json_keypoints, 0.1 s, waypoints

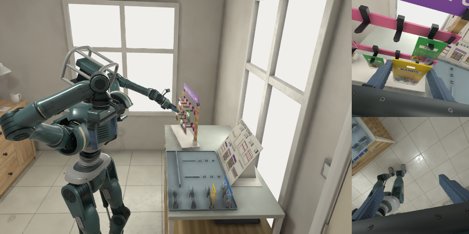R 333 -338 509, 1 0 -100, 0 -100 0, 110. L 292 617 280, 70 42 -57, 52 -86 0, 69. Base. Camera 815 -1016 933, -28 88 -38, 95 32 3
{"right": {"points": [331.8, -337.3, 629.4, 332.5, -272.6, 509.3, 332.8, -402.6, 509.6]}, "left": {"points": [207.2, 566.2, 347.7, 314.7, 579.3, 279.6, 268.8, 655.1, 279.4]}, "base": [0.0, 0.0, 0.000]}

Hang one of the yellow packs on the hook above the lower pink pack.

{"right": {"points": [333.3, -337.5, 629.1, 333.2, -272.4, 509.2, 333.3, -402.4, 509.0]}, "left": {"points": [203.6, 607.9, 354.7, 310.1, 623.5, 286.6, 265.4, 695.9, 286.4]}, "base": [-0.2, -0.1, 0.000]}
